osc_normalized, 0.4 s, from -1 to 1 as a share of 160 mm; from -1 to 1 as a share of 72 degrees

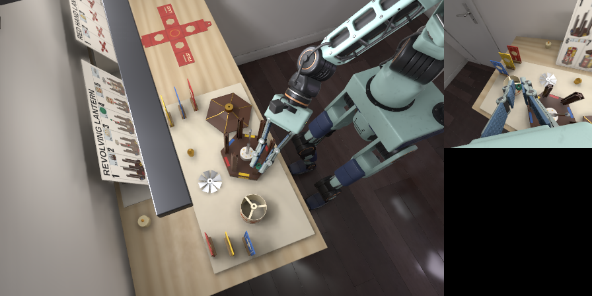R 522 90 223, 60 41 -69, 56 -83 0, 17. Base. Camera 692 307 893, -12 -40 -91, -94 34 -3

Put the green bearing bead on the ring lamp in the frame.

[-0.042, -0.489, 0.180, 0.002, -0.001, -0.039, 0.86, 0.000, 0.000, 0.000]
